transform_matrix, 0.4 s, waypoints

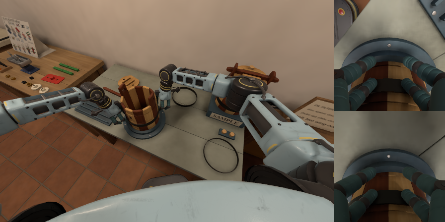R 537 -39 101, -5 19 -98, -98 -22 1, 35, tips 19 -26 131, 19 26 131, -19 26 131, -19 -26 131. L 488 191 98, 4 -20 -98, 98 22 -1, 36, tips 19 26 131, 19 -26 131, -19 -26 131, -19 26 131. Base. Head -9 55. Camera 126 -10 633, 56 -9 -82, -15 -99 0
right matrix: 0.215 -0.975 -0.049 0.537 -0.956 -0.220 0.194 -0.039 -0.200 0.005 -0.980 0.101; gripper: 0.035; thumb: 0.019 -0.026 0.131; index: 0.019 0.026 0.131; middle: -0.019 0.026 0.131; ring: -0.019 -0.026 0.131
left matrix: -0.219 0.975 0.038 0.488 0.954 0.222 -0.200 0.191 -0.204 -0.007 -0.979 0.098; gripper: 0.036; thumb: 0.019 0.026 0.131; index: 0.019 -0.026 0.131; middle: -0.019 -0.026 0.131; ring: -0.019 0.026 0.131
base: 0.000 0.000 0.000
head: -0.149 0.960

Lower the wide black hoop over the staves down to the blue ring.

right matrix: 0.222 -0.974 -0.048 0.537 -0.954 -0.227 0.198 -0.039 -0.203 0.002 -0.979 0.062; gripper: 0.036; middle: -0.019 0.025 0.132; ring: -0.019 -0.024 0.131
left matrix: -0.218 0.975 0.042 0.488 0.953 0.222 -0.204 0.192 -0.208 -0.005 -0.978 0.061; gripper: 0.035; middle: -0.019 -0.023 0.130; ring: -0.019 0.025 0.131
